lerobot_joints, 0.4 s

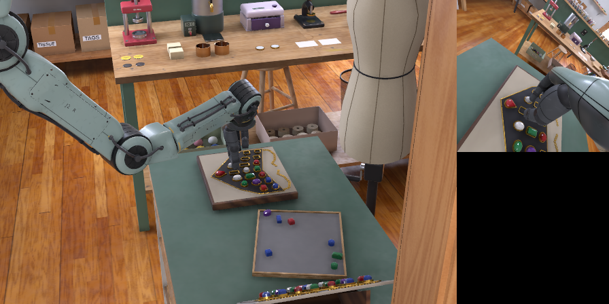R joints -14 31 70 27 -85 -60, 657 240 62, -2 -10 -100, 26 96 -10, 11, tips 20 34 149, 21 77 150, 8 53 89, -13 49 79. Torso joints 766. Camera 53 -1232 993, 32 81 -49, 92 -39 -3
{"j1.pos": -13.7, "j2.pos": 31.1, "j3.pos": 70.1, "j4.pos": 27.0, "j5.pos": -85.1, "j6.pos": -60.0, "grip.pos": 10, "thumb_x.pos": 19.7, "thumb_y.pos": 34.3, "thumb_z.pos": 149.2, "index_x.pos": 21.1, "index_y.pos": 76.7, "index_z.pos": 149.8, "middle_x.pos": 7.6, "middle_y.pos": 52.8, "middle_z.pos": 88.9, "ring_x.pos": -13.3, "ring_y.pos": 48.7, "ring_z.pos": 79.2, "t1.pos": 766.5}

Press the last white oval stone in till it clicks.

{"j1.pos": -13.8, "j2.pos": 31.4, "j3.pos": 66.5, "j4.pos": 26.9, "j5.pos": -82.4, "j6.pos": -61.2, "grip.pos": 11, "thumb_x.pos": 19.9, "thumb_y.pos": 33.8, "thumb_z.pos": 149.2, "index_x.pos": 20.7, "index_y.pos": 78.0, "index_z.pos": 150.1, "middle_x.pos": 7.5, "middle_y.pos": 53.0, "middle_z.pos": 88.5, "ring_x.pos": -13.3, "ring_y.pos": 48.8, "ring_z.pos": 78.8, "t1.pos": 766.0}
